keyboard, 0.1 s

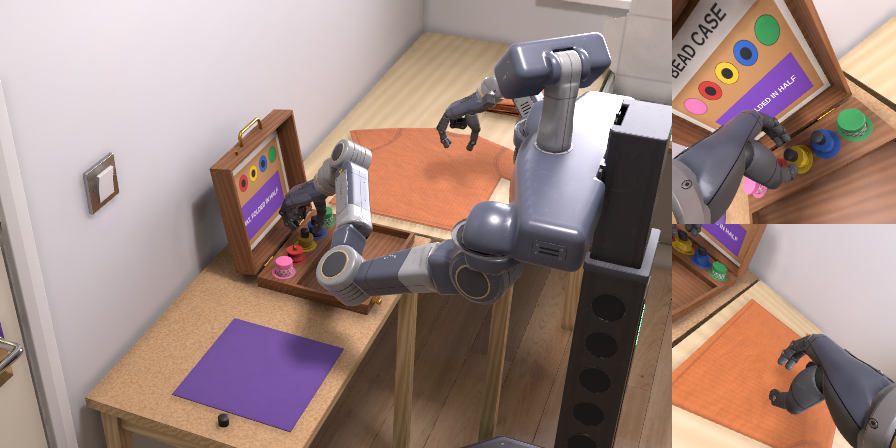R 296 1117 2066, 0 100 0, -92 0 40, 40, tips 15 19 124, 24 74 125, 6 75 125, -10 40 66, -22 39 60. L -73 1187 1809, -2 100 -1, 92 1 -40, 36, tips 15 -21 124, 23 -72 125, 6 -72 125, -10 -41 58, -22 -41 53. Base. Camera 2030, 0 55 84, 100 0 0

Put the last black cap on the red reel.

L> a3 r9 s13 z7 index 1 0 0 little 0 1 2
